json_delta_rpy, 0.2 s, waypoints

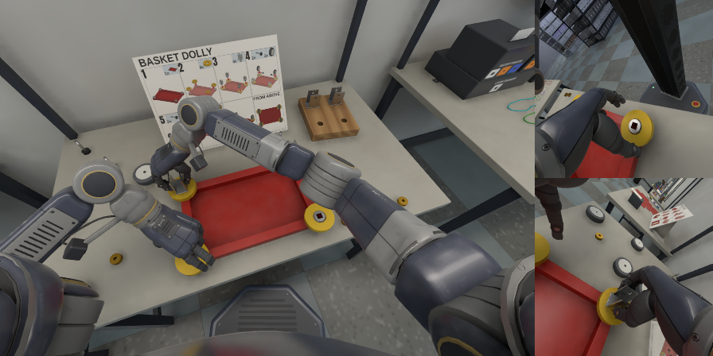R 424 249 72, 1 2 -100, -32 95 1, 27, tips 15 25 124, 24 67 126, 6 67 125, -10 43 56, -22 42 51. L 230 182 81, -1 0 -100, 44 90 0, 89, tips 15 5 124, 24 -99 126, 7 -99 126, -10 -40 66, -21 -39 59. Base. Head 0 57. Camera 100 0 599, 54 0 -84, 0 -100 0

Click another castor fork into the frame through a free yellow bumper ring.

{"right": {"position": {"x": -0.3, "y": -1.7, "z": -19.5}, "rotation": {"roll": -0.7, "pitch": 0.2, "yaw": 0.0}, "grip": 0.13, "thumb": {"thumb_x": 2.0, "thumb_y": 25.0, "thumb_z": -8.0}, "index": {"index_x": -2.0, "index_y": -13.0, "index_z": -4.0}, "middle": {"middle_x": -1.0, "middle_y": -12.0, "middle_z": -4.0}, "ring": {"ring_x": 0.2, "ring_y": -0.5, "ring_z": 0.0}, "little": {"little_x": 0.4, "little_y": 0.0, "little_z": -0.1}}, "left": {"position": {"x": 0.9, "y": 0.7, "z": -0.2}, "rotation": {"roll": 0.0, "pitch": 0.1, "yaw": 0.0}, "thumb": {"thumb_x": 0.1, "thumb_y": -0.1, "thumb_z": 0.0}, "index": {"index_x": 0.0, "index_y": 0.4, "index_z": 0.0}, "middle": {"middle_x": 0.0, "middle_y": -0.2, "middle_z": 0.0}, "ring": {"ring_x": -0.1, "ring_y": 0.3, "ring_z": -0.5}, "little": {"little_x": 0.3, "little_y": 0.0, "little_z": 0.0}}}
